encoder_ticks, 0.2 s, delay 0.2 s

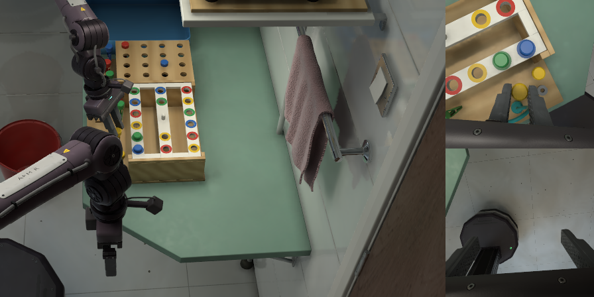R joints 140 61 -133 117 -82 20 138, 419 -309 1063, 0 0 -100, 0 -100 0, 110. L joints 84 60 -109 122 -52 -24 114, 430 173 877, 30 -17 -94, -50 -87 0, 21. Torso joints 759. Base. Camera 446 -1114 2317, 14 64 -76, 99 -10 9
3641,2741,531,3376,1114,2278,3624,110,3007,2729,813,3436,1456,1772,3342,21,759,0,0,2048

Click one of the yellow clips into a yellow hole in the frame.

3640,2739,531,3374,1115,2279,3623,110,3106,2724,873,3441,1335,1876,3407,0,759,0,0,2048
